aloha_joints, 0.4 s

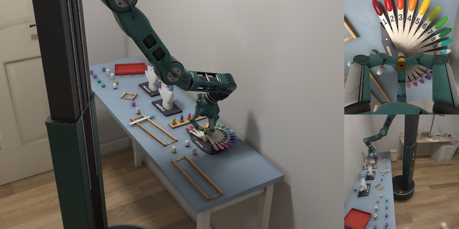R joints -32 24 50 25 -105 38, 359 231 837, 0 1 -100, 99 -11 0, 20, tips 0 -19 135, 16 9 136, -16 9 136. Torso joints 837. Base. Camera 444 -1397 1870, -12 85 -50, 99 14 -1
[-0.566, 0.421, 0.868, 0.435, -1.837, 0.667, 0.13, 0.000, -0.019, 0.135, 0.016, 0.009, 0.136, -0.016, 0.009, 0.136, 0.837, 0.000, 0.000, 0.000]

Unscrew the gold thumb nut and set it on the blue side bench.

[-0.721, 0.498, 0.744, -0.094, -1.930, -0.139, 0.04, 0.000, -0.011, 0.131, 0.004, 0.003, 0.128, -0.005, 0.003, 0.128, 0.837, 0.000, 0.000, 0.000]
